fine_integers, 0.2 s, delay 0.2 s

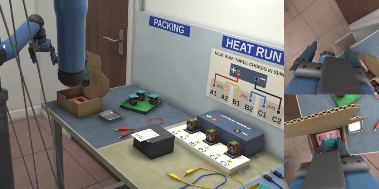R 444 6 172, 33 -16 -93, -41 -91 1, 38. L 506 301 174, 32 12 -94, 34 -94 0, 94. Base. Camera -819 -928 719, 83 42 -37, 47 -88 5
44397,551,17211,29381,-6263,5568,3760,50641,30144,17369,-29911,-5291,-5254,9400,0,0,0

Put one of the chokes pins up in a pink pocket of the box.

47432,5327,12314,29678,-5697,5290,3206,50645,30142,17359,-29916,-5290,-5253,9400,12,-13,-2
